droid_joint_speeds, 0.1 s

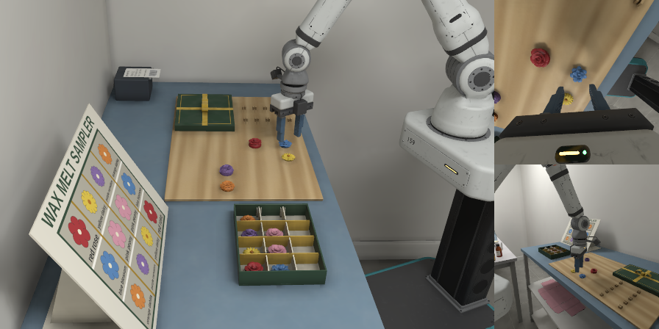R joints 25 31 120 0 29 54, 469 -190 56, 0 0 -100, -98 -18 0, 48. Torso joints 534. Base. Camera 1108 925 721, -36 -78 -51, -92 40 4

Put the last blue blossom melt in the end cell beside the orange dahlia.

[0.04, 0.00, -0.01, 0.00, 0.02, -0.30, 0.56, 0.000, 0.000, 0.000, 0.00]
